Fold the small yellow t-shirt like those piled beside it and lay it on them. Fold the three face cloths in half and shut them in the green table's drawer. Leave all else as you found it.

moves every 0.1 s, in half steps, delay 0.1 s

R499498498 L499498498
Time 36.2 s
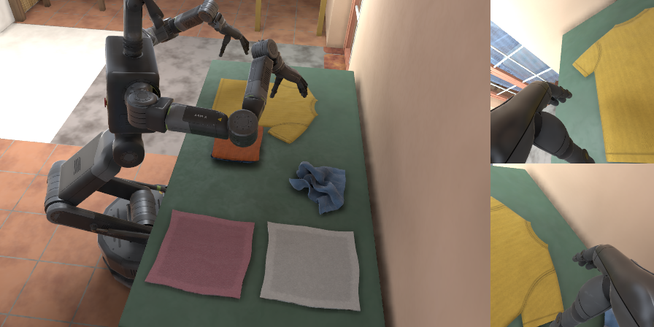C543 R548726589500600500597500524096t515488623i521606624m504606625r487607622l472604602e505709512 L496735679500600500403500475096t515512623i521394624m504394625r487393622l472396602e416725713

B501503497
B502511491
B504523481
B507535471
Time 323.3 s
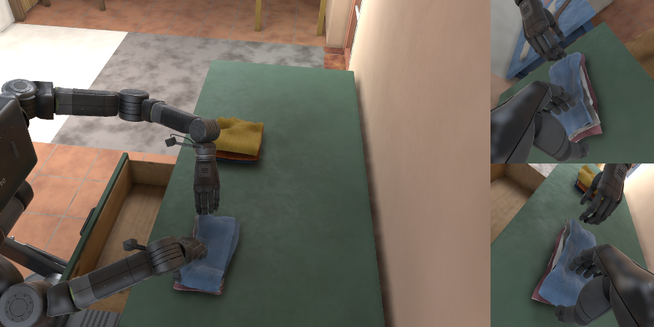C543 R467745410500600500530500595058t515511624i521584626m504584625r487584621l473585610e392712364 L474745468500600500495500600061t515491625i521415626m504416626r488415622l472413610e415706539

R520498546t500505500i500495500m500495500r500495500l500496500 L423502518t500496500i500504500m500505500r500505500l500503499
R519498548t500504500i500495500m500495500r500495500l500496500 L419504519500502500500t500496500i500504500m500505500r500505500l500505500
R520500546i500495500m500495500r500495500 L420506517t500496500i500505500m500505500r500505500l500506500
R520498544t500503500i500494500m500495500r500495500l500497500 L420504517t500496500i500505500m500505500r500505500l500506500
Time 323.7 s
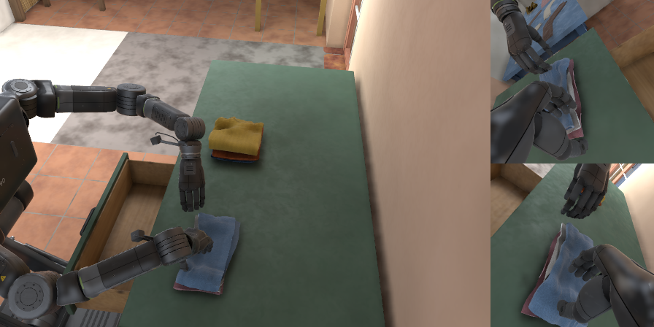C543 R471746419500600499530501596045t515517624i521578626m504577625r488577621l472580610e396711372 L460746471500600500495500600049t515486625i521420626m504423626r488422622l472419609e408708552

R520498544t500503500i500494500m500495500r500495500l500496500 L421502518t500496500i500506500m500506500r500505500l500506500
R518500544t500503500i500494500m500495500r500495500 L420504517t500496500i500506500m500506500r500505500l500506500
R516500537t500503500i500494500m500495500r500495500l500496500 L418512517t500496500i500507500m500506500r500505500l500506500e466500547
R512500526t500504500i500494500m500495500r500495500l500496500 L418522517t500495500i500507500m500506500r500505500l500506500
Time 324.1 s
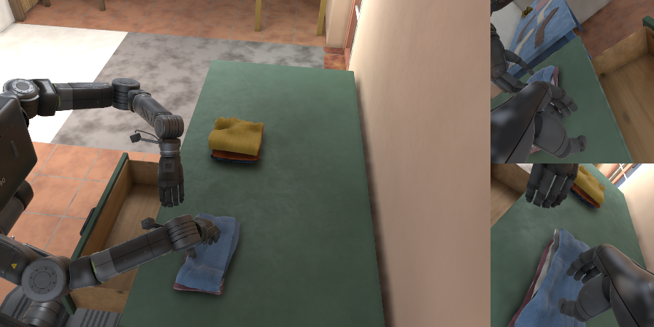C543 R476746428500600499530501596035t515521624i521571626m504571625r488571621l472575610e400709380 L444747475500600500495500600037t515481625i521428626m504430626r488428622l472427609e401710563

R509502521i500494500m500495500r500495500l500496500 L414528516501500502500t500495500i500507500m500506500r500505500l500505500
R508504518t500504500i500494500m500495500r500495500l500495500 L414528516501500504500t500495500i500507500m500506500r500505500l500505500
R508502518t500504500i500494500m500495500r500495500l500495500 L414528516t499495500i500507500m500506500r500505500l500505500
R508502516t499504500i500494500m500495500r500495500l500495500 L416530516499500504500t499495500i500507500m500506500r500505500l500505500
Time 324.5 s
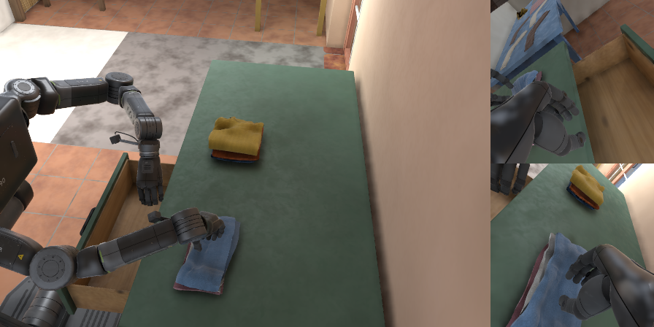C543 R478747432500600499530501596024t516525624i521563626m504565625r488565622l472570610e402707385 L427753478499600501495499600024t516475625i521436626m504437626r488434622l472433609e392711571

R508502518t499504500i500493500m500495500r500495500l500494500 L416530514t500494500i500507500m500506500r500505500l501505500
R508502518t500504500i500493500m500495500r500495500l500494500 L416530514499500504500t500494500i500507500m500506500r500505500l501505500
R505506514t500505500i500493499m500495500r500495500l500494500 L425536512501500506500t500494500i500507500m500506500r500505500l500505500
R501514504t500505500i500494499m500495500r500495500l501494500 L434546510500500508500t500494499i500506499m500506499r500505500l500504500
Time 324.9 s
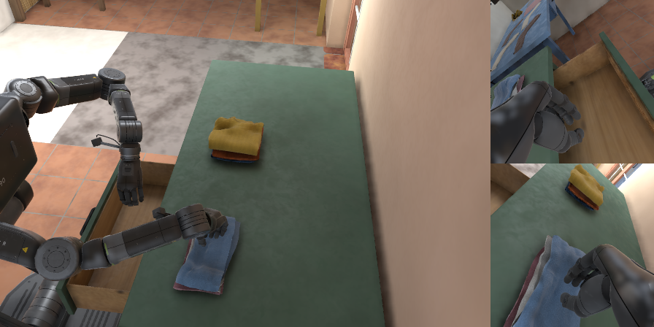C543 R480747436500600499530501596014t515529624i521556626m504559625r488560622l472564610e403706389 L412759481497600500495500600011t515470625i521444626m504444626r488440622l473439609e385711577

R498520500t500505500m500495500r500495500l501494500 L441552506500500508500t500494500r500505500l500505500
R498520500t500505500i500498500m500495500r500495500l500494500 L443554505500500510500t500495500r500505500l500505500
R498520500t500505500m500496500r500496500l500495500 L454554503t500496500r500505500
R498520500t500505500m500497500 L472554504t500494500
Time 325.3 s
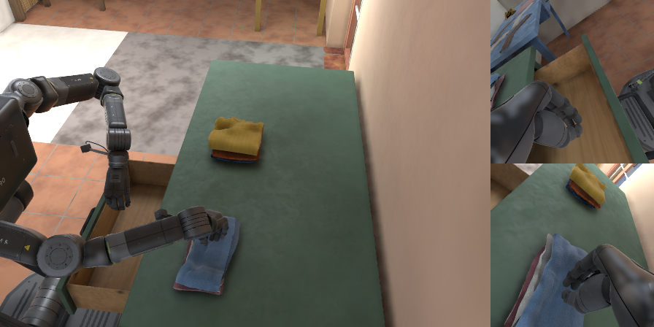C543 R481752437500600499530501595001t515535624i521551625m504553626r487553622l472555610e403708391 L398771483490600500495500600000t515462625i521449625m504450625r488447622l472446609e378715580

R498522500t500505500 L483554502t500496499i499502500e494512499
R498522500t500505500 L487554501t502483493i499509496m500504498
R497514497t501508497i500495498m500498498 L492536500t504469484i498518492m500509496
R497504497t503523490i499487495m500494497 Lt504471485m500508496
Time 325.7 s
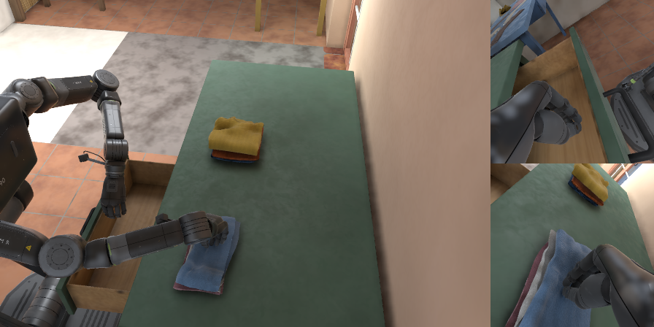C543 R481756437500600499530501595000t515540625i521551626m504550625r488551622l472553610e403710392 L395782484490599500495500600000t515457624i521450625m504451624r488449622l472447609e377718580

Rt504532482i498482491m501491495 Lt503481492i498512495m501505498
R498498500t503523490i498486494m501494498 L498498500t502492496i499508497m501502499
Rt502512495i498492496m500498499 Lt501501500i501503499m500499501
Rt501502499i498497499m499500500 Lt501501499i502502499
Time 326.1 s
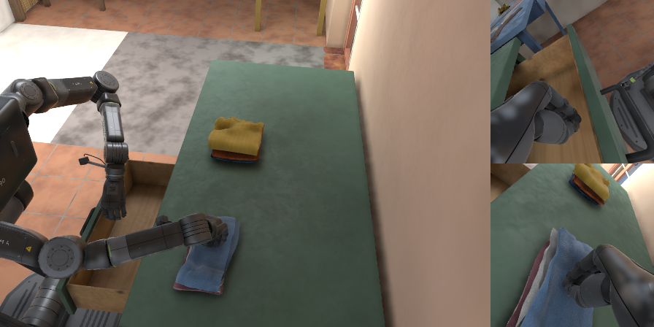C543 R481757437500600499530501595000t515546622i523550625m505549625r488551622l472553610e403710392 L394783484490599500495500600000t514456623i520448626m504451625r488449622l472447609e377718580

Rt500498500i498499500m499501500
Rt500498500 L499498498t500499499
L499498496
hold
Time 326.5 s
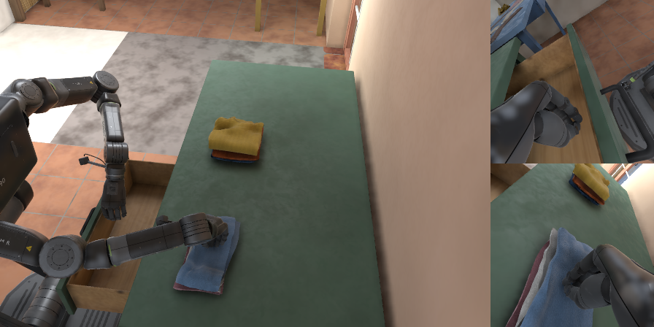C543 R481757437500600499530501596000t515543623i522552626m504550625r488551622l472553610e403710392 L394783484490599500495500600000t514458623i522449625m503451625r488449622l472447609e377718580

hold
hold
R499498498m500499500 Li499502500
hold
R499500498 Lt501498500m501500499
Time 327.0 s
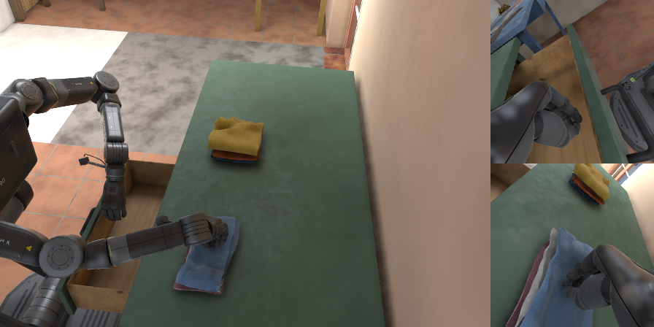C543 R481757437500600499530501596000t514541623i522551626m504549625r488551622l472553610e403709392 L395783484490599500495500600000t514458623i522449626m503451625r488449622l472447609e377718579

R497502497
R496502499
R496502499i499498499 Li500502499
R498502500t500502499 Lm500501500
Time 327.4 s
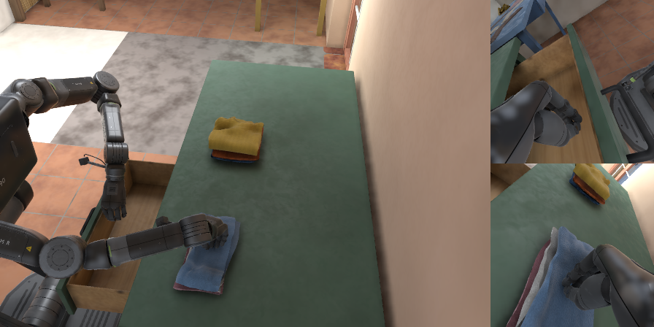C543 R481758437500600499530501595000t514541623i522551626m504549625r488551622l472553610e403710392 L395783483490599500495500600000t514458623i521449626m504450625r488449622l472447609e377718579

R499502498t501506498i499495498m500497499r500496500l500498500
R499502498t503523490i498486494m501493497l500496500
Rt506537479i497477488m501489494
R498502500t507540475i496475487m501488493
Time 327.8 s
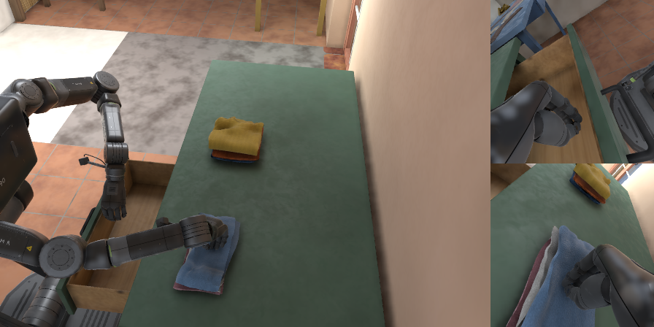C543 R481759437500600499530501596000t514546622i523549625m505549625r487548622l472550610e403710393 L395783484490599500495500600000t515458623i522449626m504450625r488449622l472447609e377718579

R498502500t507536476
Ri496475486
Li499503499
Rt508535476
Rm500487492
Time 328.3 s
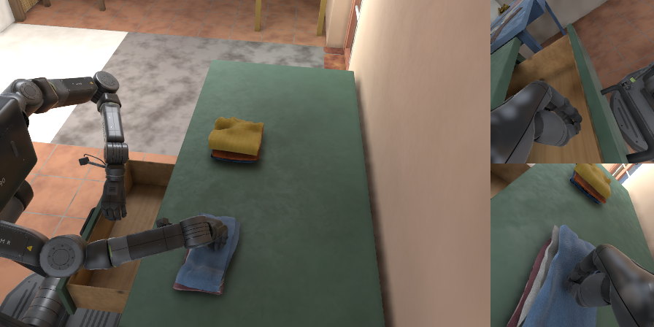C543 R481759437500600499530501596000t514548621i522548625m506549625r488547622l472549610e403710393 L395783484490599500495500600000t515458623i521449626m504450625r488449622l472447609e377718579

hold
hold
R497500497
hold
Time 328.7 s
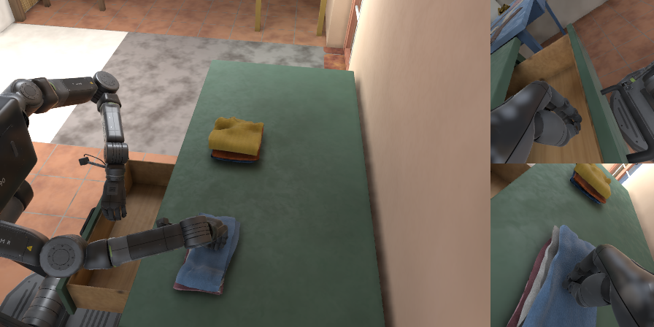C543 R481759437500600499530501596000t513549621i521547624m503549625r488547622l472549610e403710393 L395783484490599500495500600000t515458623i521449626m504450625r488449622l472447609e377718579

R499502498
R499502498
R498502500
hold
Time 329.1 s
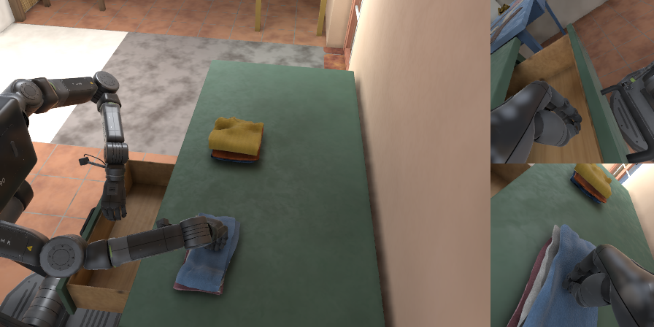C543 R481760437500600499530501596000t513549621i521547624m503549625r488547622l472549610e402711393 L395783484490599500495500600000t515458623i521449626m504450625r488449622l472447609e377718579

hold
R499500498
R499502498
hold
hold
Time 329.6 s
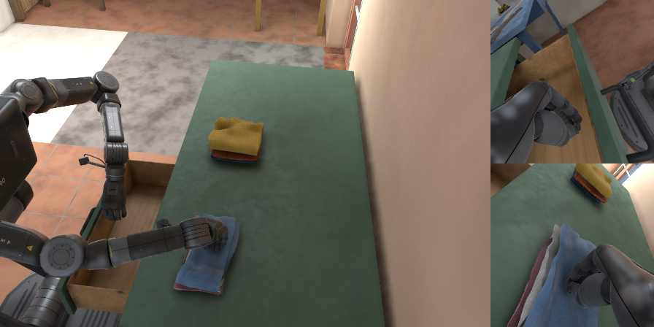C543 R481760437500600499530501596000t513549621i521547624m503549625r488547622l472549610e402711393 L395783484490599500495500600000t515458623i521449626m504450625r488449622l472447609e377718579

Li500502499
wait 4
B499500500
B497500500
B496500500
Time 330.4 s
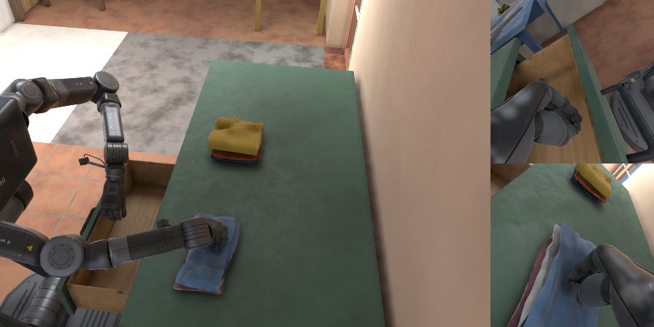C543 R481760437500600499530501596000t513549621i521547624m503549625r488547622l472549610e402711393 L394783484490599500495500600000t515458623i521449626m504450625r488449622l472447609e377718579

B495500500
B494500500
R496500499 B493500500
B492500500
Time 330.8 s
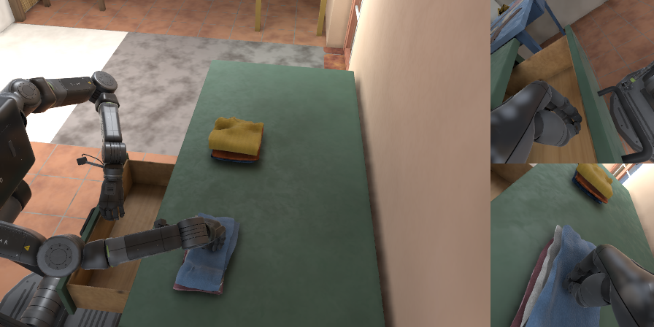C543 R479760437500600499530501595000t513549621i521547624m503549625r488547622l472549610e400711393 L392783484490599500495500600000t515458623i521449626m504450625r488449622l472447609e375718580

B491500500
B490500500
B489500500
L490500498 B489500500
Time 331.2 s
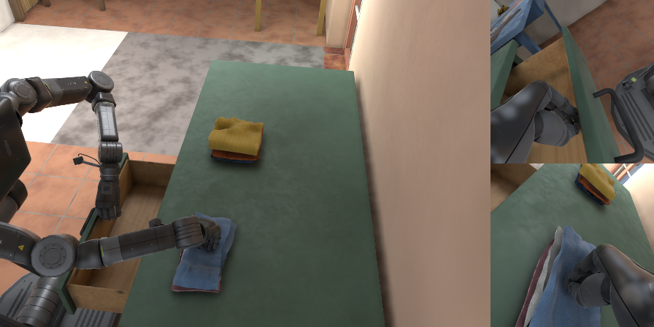C543 R475761437500600499530501595000t513549621i521547624m503549625r488547622l472549610e396711394 L390783484491600500495500600000t515458623i521448626m504450625r488449622l472447609e370718580

Li500504499 B489500500
B489500500
Lt501497500 B489500501
B489500501
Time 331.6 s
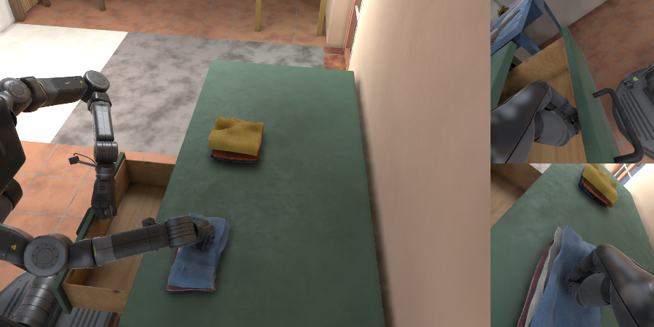C543 R470760438500600499530501595000t513549621i521547624m503549625r488547622l472549610e391711394 L386783485491600500495500600000t515458623i521448626m504450625r488449622l472447609e366718581

B490500500
B490500500
Lt500498499 B491500500
B491500500
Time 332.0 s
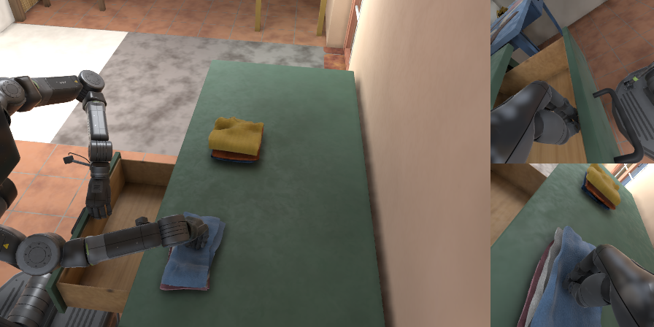C543 R466760439500600499530501596000t513549621i521547624m503549625r488547622l472549610e388711395 L382783485491600500495500600000t515458624i521448626m504450625r488449622l472447609e363718581

B493500500
B494500500
Lt501498499 B495500500
B496500500
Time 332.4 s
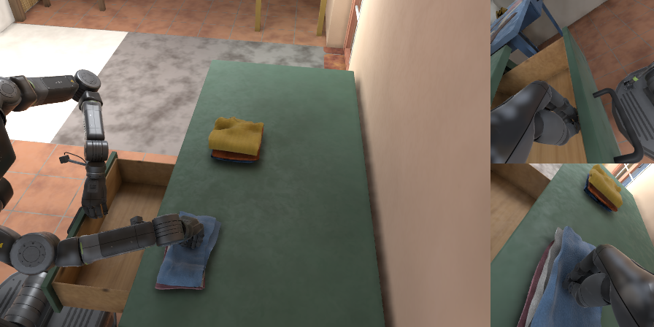C543 R463760439500600499530501596000t513549621i521547624m503549625r488547622l472549610e384711395 L378783486491600500495500600000t514458623i521448626m504450625r488449622l472447609e359718582

B497500500
hold
Lt501497500 B499500500
B498500500
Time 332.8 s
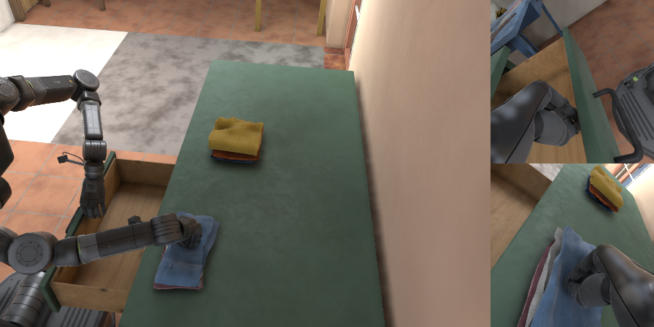C543 R462760439500600499530501596000t513549621i521547624m503549625r488547622l472549610e383711395 L377783486491600500495500600000t515458623i521448626m504450625r488449622l472447609e358718582

B495500500
B492500500
Lt501498499 B490500500
B488500500
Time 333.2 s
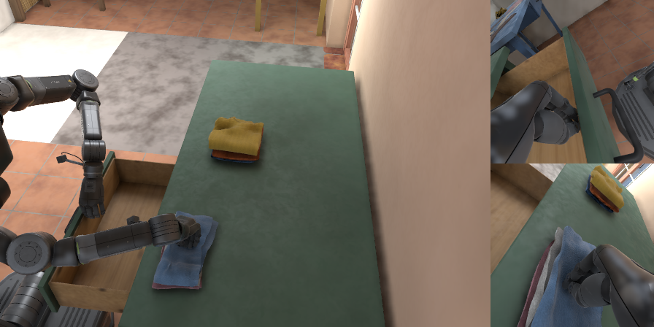C543 R460760439500600499530501596000t513549621i521547624m503549625r488547622l472549610e380711395 L375783486491600500495500600000t515458624i521448626m504450625r488449622l472447609e355718582

B487500500
B485500500
B484500500
B484500500
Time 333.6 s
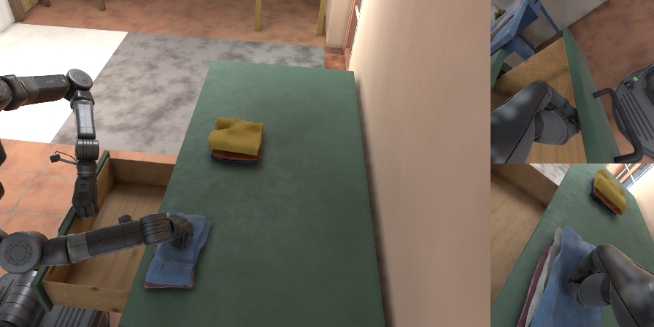C543 R454761440500600499530501596000t513549621i521547624m503549625r488547622l472549610e374711396 L369783487491600500495500600000t515458624i521448626m504450625r488449622l472447609e349718583

B485500500
B485500501
B486500501
B487500500
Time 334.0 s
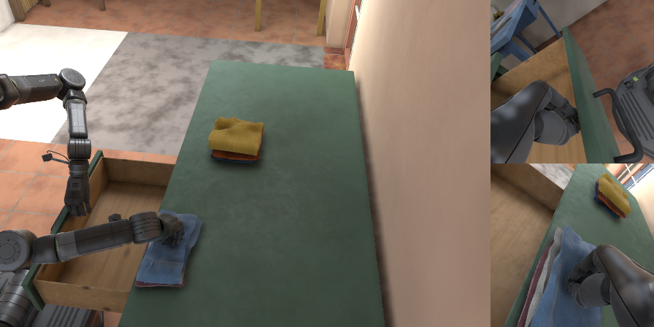C543 R448761441500600499529501596000t513549621i521547624m503549625r488547622l472549610e368711397 L363783488491600500494500600000t515458624i521448626m504450625r488449622l472447609e343718584

B489500500
B491500500
B494500500
Lt501490497i500509497m500502499 B496500500
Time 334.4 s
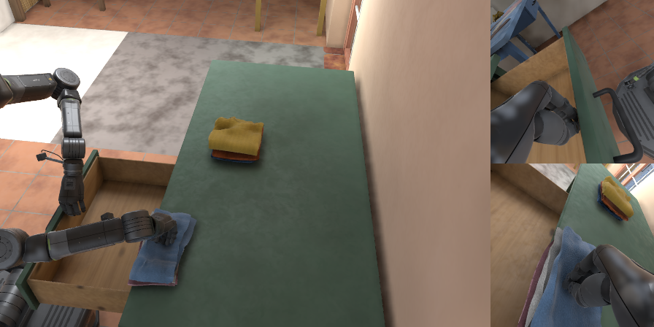C543 R443760442500600499529501596000t513549621i521547624m503549625r488547622l472549610e365711398 L359783488492600500494500600000t515458624i521447626m504450625r488449622l472447609e339718584

Lt504474487i499518492m500507496
Lt507461475i498526486m501511493
Lt507462474i498527485m501512493
Lt508465476
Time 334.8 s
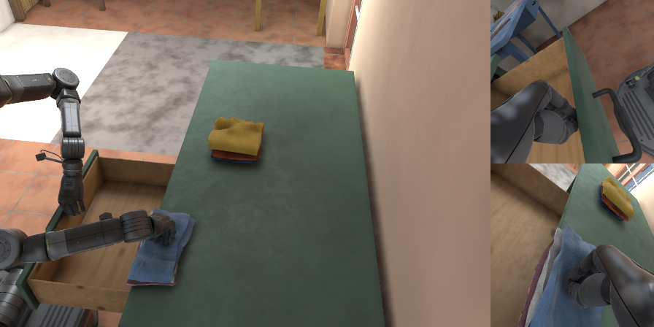C543 R443760442500600499529501596000t513549621i521547624m503549625r488547622l472549610e364711398 L359782488492600500494500600000t514453622i520447626m503451624r488449622l472447609e339718584

hold
hold
R494496499 L496498499500500500500
hold
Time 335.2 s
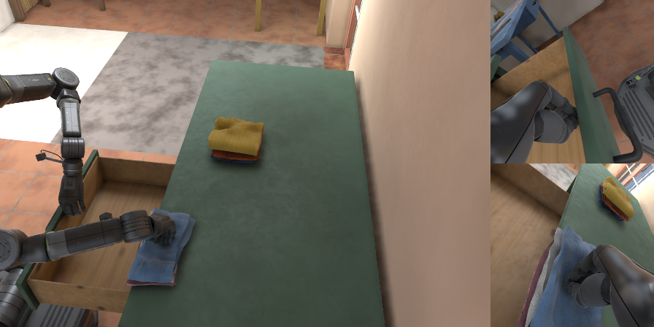C543 R443760442500600499529501596000t513549621i521547624m503549625r488547622l472549610e364711398 L360782488492600499494500600000t515450621i521447626m505451624r488450622l472447609e339718584

hold
L492498498t505471481i497524488m500509495
Lt503478486i498520491m499507496
Lt502486491i499515494m498504498
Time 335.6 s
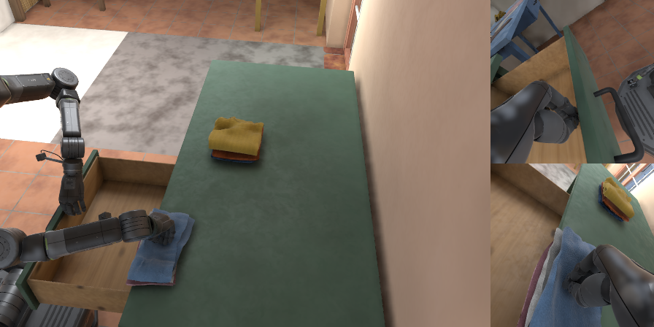C543 R442760442500600499529501596000t513549621i521547624m503549625r488547622l472549610e364711398 L360782488493600499493500600000t515451621i522447626m506451624r488450622l472447609e339718584

Lt501494495i500511496m498502499
Lt500502499i501506499m500499501
Lt499509502i498502500m501498502
hold
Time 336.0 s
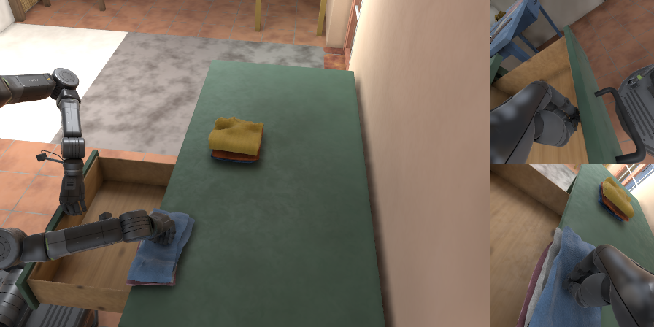C543 R443760442500600499529501596000t513549621i521547624m503549625r488547622l472549610e364711398 L360782488493600499493500600000t515453620i523447626m503452624r488450622l472447609e339718584

Lm500498501
hold
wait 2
Lt501490496i499507497m501503498
Lt503474487i498517492m501508495
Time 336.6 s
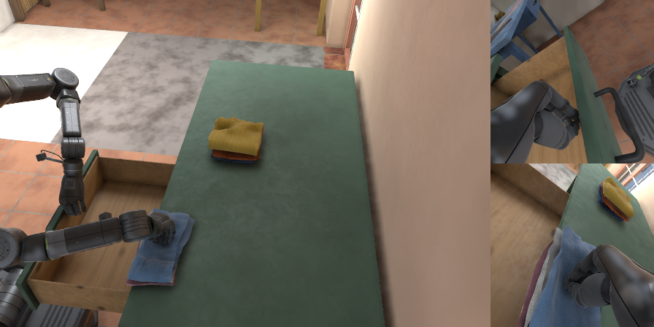C543 R442760442500600499529501596000t513549621i521547624m503549625r488547622l472549610e364711398 L360782488493600499493500600000t514457621i522449626m503450625r488450622l472447609e339718584

Lt506464477i498523488m501512493
Lt505473484i501517491m501509495
Lt505480489i504511495m500507496
Lt503490494i504507498m497506497
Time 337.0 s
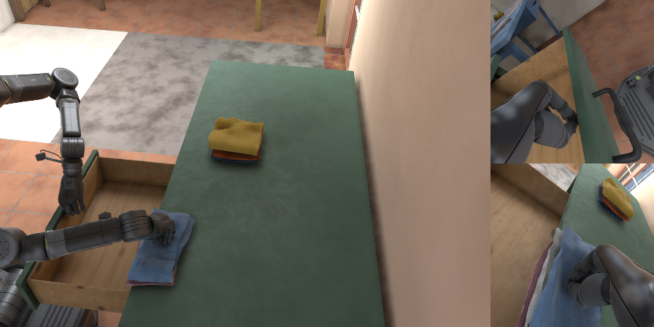C543 R442760442500600499529501596000t513549621i521547624m503549625r488547622l472549610e364711398 L359782489492600499494500600000t510453619i519450625m503448626r488450622l472447609e339718584

Lt503499499i504502500m500503499
Lt501508502i500497501m500502500
hold
hold
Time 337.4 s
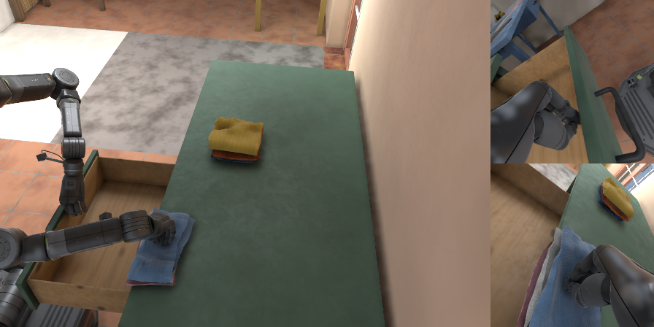C543 R443760442500600499529501596000t513549621i521547624m503549625r488547622l472549610e364711398 L360782488493600499494500600000t512456620i523452625m503449626r488450622l472447609e339718584

R494498499 L510492494500500500500t501504501i501496501m500500499r500498500l500499500
L527486490t500512502i502487503m500489501r499489501l498490502
R492500500 L533470490499494498500t500526502i503469504m500479501r499479501l498477502
R492500500 L527458492496488499500t501531502i501464503m500470501r500470500l499474501
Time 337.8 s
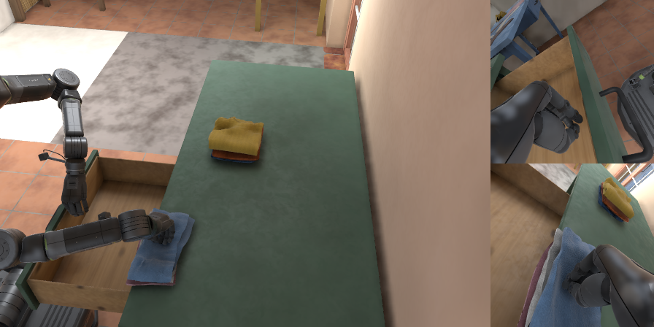C543 R442760442500600499529501596000t513549621i521547624m503549625r488547622l472549610e364711397 L364781487493600499493500600005t512465621i523447626m503444626r487443622l471441610e340718583

R492500500 L520450495496486499500i499476500m501480499l501481499
R492498498 L516448496496486499500i498490498m501486499r501486499l501487498
R492500498 L516448494496484499500t501503500i498493497m501494499l502493498
R492498498 L516450494494484499500t501500501i499495498
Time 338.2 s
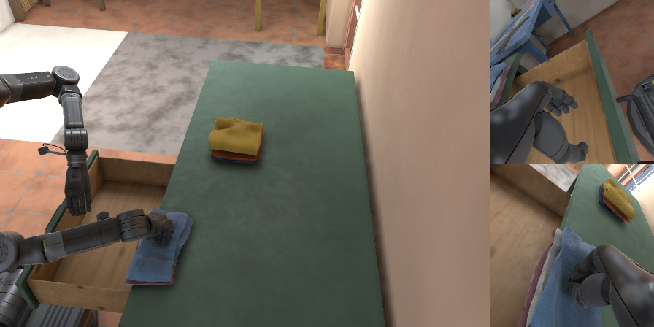C543 R441760442500600499529501596000t513549621i521547624m503549625r488547622l472549610e363712396 L368771486494600496483503599058t514492623i523420628m504418626r488416622l471416610e341715584

R492498498 L523462491490480498500
R492498498 L526474488485476494500
R492500500 L528482486483474494500i499500499
R492500500 L528482488483474494500t501499501i499501499
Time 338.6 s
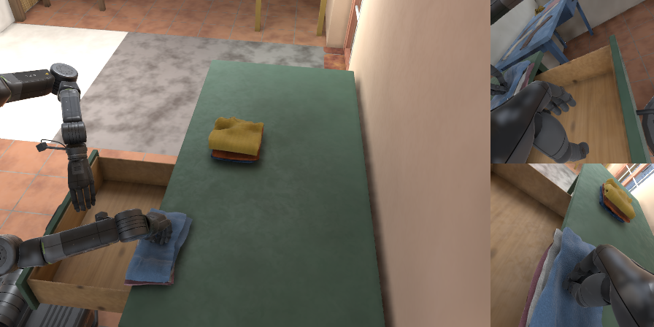C543 R440760442500600499529501596000t513549621i521547624m503549625r488547622l472549610e363713394 L374764484498599486467513593061t514492624i522415626m504416626r488416622l472414609e339714586

R492498500 L530482487481472493500
R492498500 L530482487482472491500
R492500500 L528482486482472491500
R492500498 L528482486483472494500
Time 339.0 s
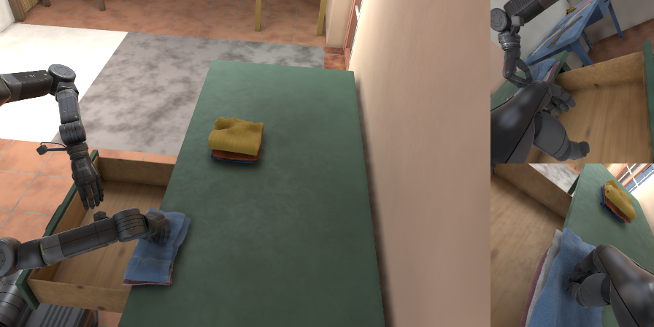C543 R439760442500600499529501596000t513549621i521547624m503549625r488547622l472549610e362714394 L380761481506597475452525584060t515491625i521416626m504416626r488416622l472414609e337715586

R492498498 L528484486483472494500
R492498498 L529484484483472494500
R492498500 L529484484483472494500
R490498500 L529484484483472492500
